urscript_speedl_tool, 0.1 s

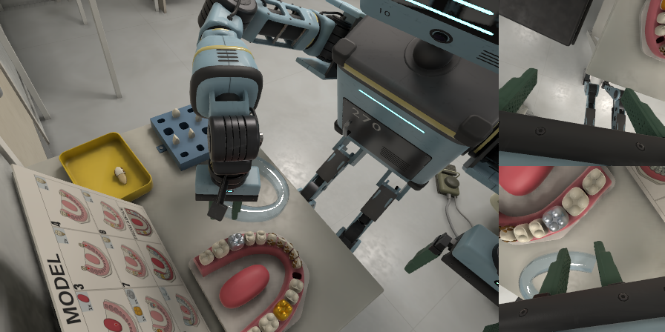R 12 544 296, -1 100 -7, -100 -1 -6, 32. L 340 420 113, 0 100 0, -68 0 74, 110. Base. Camera 644, 9 79 61, 99 -12 0

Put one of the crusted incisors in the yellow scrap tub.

speedl(in_tool([0.124, -0.194, 0.017, 0.03, -0.08, -0.07]), a=5) # right
rq_move(180) # right
speedl(in_tool([0.000, 0.000, 0.000, 0.00, 0.00, 0.00]), a=5) # left
rq_move(0) # left
set_base([0.000, 0.000, 0.00])
